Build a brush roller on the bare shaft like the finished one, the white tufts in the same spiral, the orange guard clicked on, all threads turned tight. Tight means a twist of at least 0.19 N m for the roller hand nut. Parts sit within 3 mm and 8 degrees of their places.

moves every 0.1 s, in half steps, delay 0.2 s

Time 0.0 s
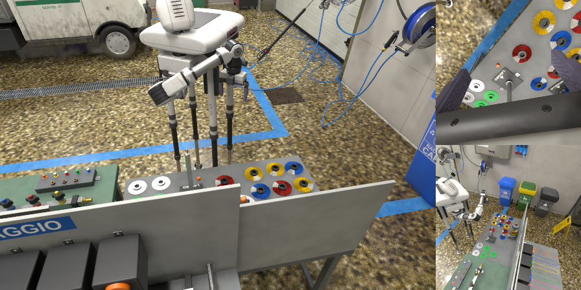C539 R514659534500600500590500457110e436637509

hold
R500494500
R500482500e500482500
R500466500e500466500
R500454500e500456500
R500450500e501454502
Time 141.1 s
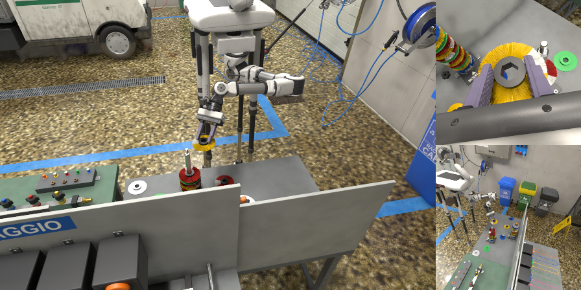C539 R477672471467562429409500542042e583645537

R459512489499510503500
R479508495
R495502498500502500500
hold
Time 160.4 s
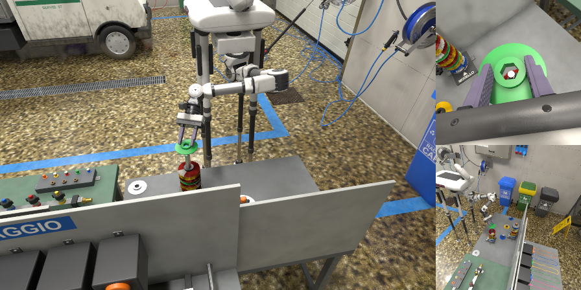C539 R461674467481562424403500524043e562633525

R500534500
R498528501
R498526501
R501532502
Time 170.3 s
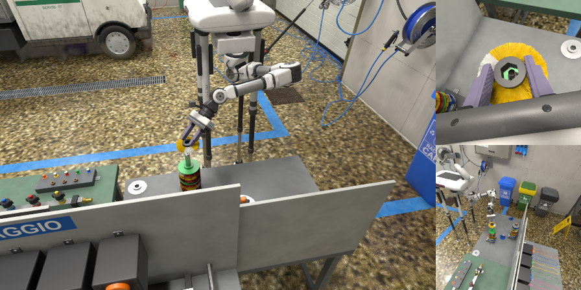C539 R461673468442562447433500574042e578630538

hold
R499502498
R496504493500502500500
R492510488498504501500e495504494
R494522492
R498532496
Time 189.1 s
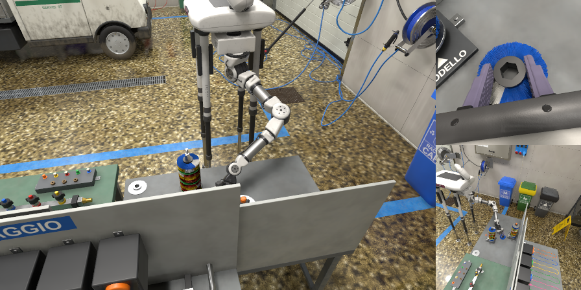C539 R493755435467562428409500542042e573683534

R501398515500490500500
R501392520500488500500
R498390523500486500500
R496390524500486500500
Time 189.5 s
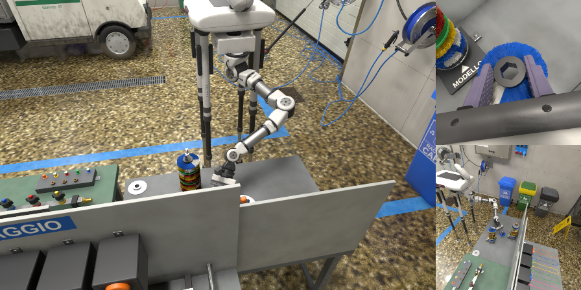C539 R493736438472562426407500536042e577673534

R495392525500486500500
R491392527500484500500
R485394528500484500500
R480394528500484500500
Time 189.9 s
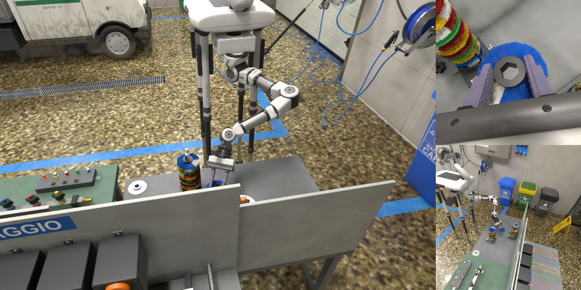C539 R493712443480561424403500526042e580659534

R476396528500484500500
R468398530500482500500
R457404530500480500500
R447412533500480500500
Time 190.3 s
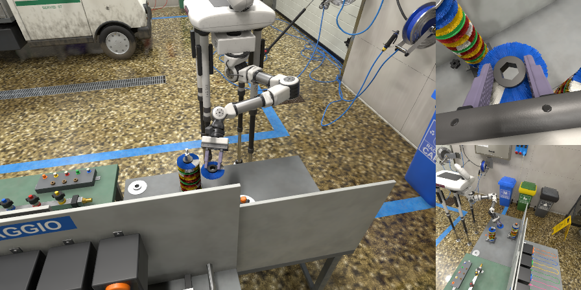C539 R488689450489561422401500514042e578646533

R435428539499480498500
R424446545499480498500
R422476546500484500500e411470466
R429502547500488500500
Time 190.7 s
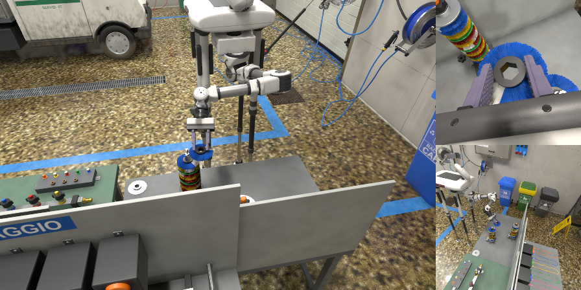C539 R475672458501561421400500499042e566635527

R448514539500492500500
R467516528
R485512514
hold
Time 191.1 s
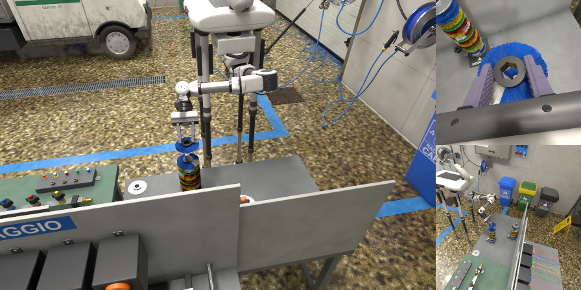C539 R462672467508561421400500490042e549631521

hold
hold
R503504492
R504510487
R504522489
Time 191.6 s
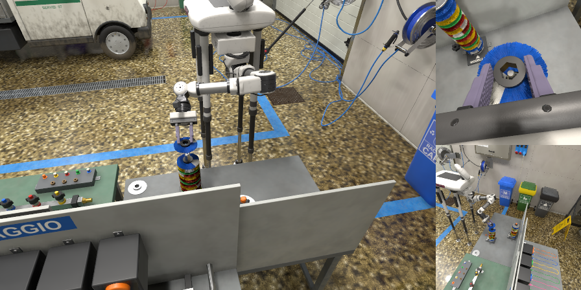C539 R461673468507561421400500491042e547631520

R501532497
R500536500
R500532500
R500528500
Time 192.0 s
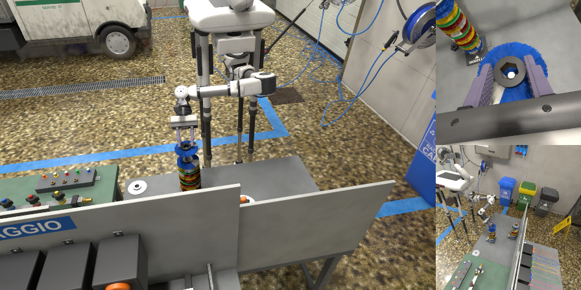C539 R462677466507561421400500491042e548634519

R498524501
R501524502
R501526502
R500528500
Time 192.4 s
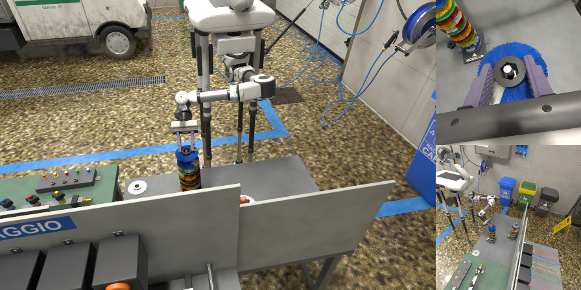C539 R461683466507561421400500491042e547637518

R500522500
R500514500e497500499
R499508498500500500530
hold
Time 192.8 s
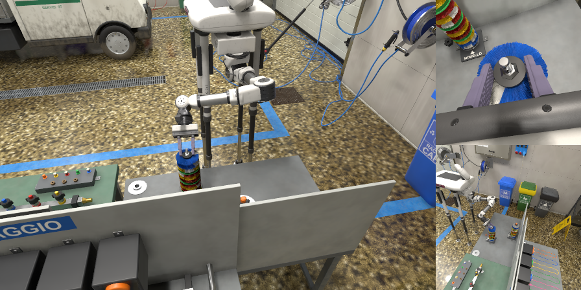C539 R462689466507561421400500491042e547640518

R500498500
R500496500
hold
hold
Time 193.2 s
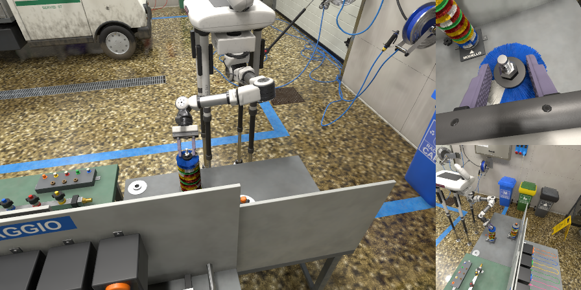C539 R462690466507561421400500491048e547639518

hold
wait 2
R496488515500502500500
R490476534
R472472552500502500500
